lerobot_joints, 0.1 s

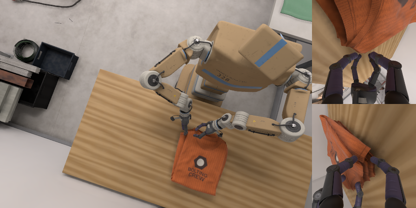R joints 105 38 -122 127 -35 -44 -44, 460 -158 71, 65 30 -69, -63 -29 -72, 31, tips 0 -24 146, 0 24 146. L joints 111 -4 -112 97 -42 -18 -7, 445 -89 108, 46 -46 -76, 81 -14 57, 30, tips 0 24 146, 0 -23 147. Torso joints 433. Base. Camera 460 -356 1216, -10 -3 -99, -31 95 0
{"right_j1.pos": 105.2, "right_j2.pos": 37.7, "right_j3.pos": -122.3, "right_j4.pos": 127.1, "right_j5.pos": -34.6, "right_j6.pos": -44.2, "right_j7.pos": -43.6, "right_grip.pos": 25, "right_thumb_x.pos": 0.0, "right_thumb_y.pos": -24.4, "right_thumb_z.pos": 146.3, "right_index_x.pos": 0.0, "right_index_y.pos": 23.6, "right_index_z.pos": 146.2, "left_j1.pos": 110.9, "left_j2.pos": -3.7, "left_j3.pos": -112.4, "left_j4.pos": 97.3, "left_j5.pos": -41.7, "left_j6.pos": -18.4, "left_j7.pos": -6.7, "left_grip.pos": 24, "left_thumb_x.pos": 0.0, "left_thumb_y.pos": 23.9, "left_thumb_z.pos": 145.8, "left_index_x.pos": 0.0, "left_index_y.pos": -23.0, "left_index_z.pos": 146.7, "t1.pos": 432.9, "forward.pos": 0.0, "left.pos": 0.0, "turn_left.pos": 0.0}

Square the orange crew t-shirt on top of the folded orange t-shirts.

{"right_j1.pos": 104.8, "right_j2.pos": 37.4, "right_j3.pos": -121.4, "right_j4.pos": 126.0, "right_j5.pos": -35.1, "right_j6.pos": -43.5, "right_j7.pos": -43.7, "right_grip.pos": 25, "right_thumb_x.pos": 0.0, "right_thumb_y.pos": -24.0, "right_thumb_z.pos": 145.5, "right_index_x.pos": 0.0, "right_index_y.pos": 23.9, "right_index_z.pos": 146.3, "left_j1.pos": 109.4, "left_j2.pos": -4.8, "left_j3.pos": -113.2, "left_j4.pos": 96.1, "left_j5.pos": -40.7, "left_j6.pos": -19.8, "left_j7.pos": -7.5, "left_grip.pos": 25, "left_thumb_x.pos": 0.0, "left_thumb_y.pos": 23.9, "left_thumb_z.pos": 145.8, "left_index_x.pos": 0.0, "left_index_y.pos": -23.7, "left_index_z.pos": 146.8, "t1.pos": 431.8, "forward.pos": 0.0, "left.pos": 0.0, "turn_left.pos": 0.0}
